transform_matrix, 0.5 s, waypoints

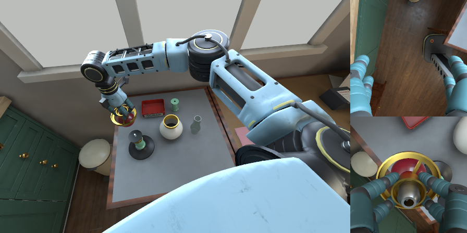R 512 7 169, 0 0 -100, -80 -60 0, 26, tips 19 -21 130, 19 21 130, -19 21 130, -19 -21 130. L 299 458 461, 0 0 -100, 0 -100 0, 112, tips 19 66 131, 19 -66 131, -19 -66 131, -19 66 131. Base. Head -28 56. Camera 116 -32 627, 49 -27 -83, -47 -88 0
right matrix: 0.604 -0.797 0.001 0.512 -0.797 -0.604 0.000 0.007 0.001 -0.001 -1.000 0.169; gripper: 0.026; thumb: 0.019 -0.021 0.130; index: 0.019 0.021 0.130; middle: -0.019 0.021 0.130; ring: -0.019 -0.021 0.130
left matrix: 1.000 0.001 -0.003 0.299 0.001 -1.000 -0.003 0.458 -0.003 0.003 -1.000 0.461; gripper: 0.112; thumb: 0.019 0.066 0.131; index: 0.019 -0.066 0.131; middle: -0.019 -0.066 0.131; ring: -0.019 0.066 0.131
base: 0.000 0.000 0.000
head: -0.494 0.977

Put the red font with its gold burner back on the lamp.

right matrix: 0.776 -0.631 -0.003 0.429 -0.631 -0.776 0.001 0.000 -0.003 0.001 -1.000 0.256; gripper: 0.012; thumb: 0.018 -0.010 0.126; index: 0.019 0.003 0.123; middle: -0.019 0.002 0.123; ring: -0.019 -0.002 0.123
left matrix: 1.000 0.001 -0.001 0.299 0.001 -1.000 -0.001 0.457 -0.001 0.001 -1.000 0.461
base: 0.000 0.000 0.001
head: -0.491 0.977
